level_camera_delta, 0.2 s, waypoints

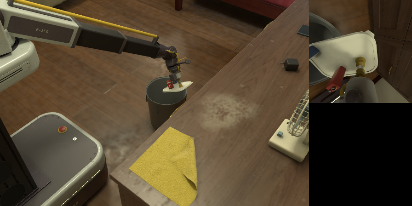R 114 1184 1286, 33 85 -40, 67 -51 -54, 0. Camera 1560, -2 71 70, 100 2 0

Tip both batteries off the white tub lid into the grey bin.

R500505500485500487500
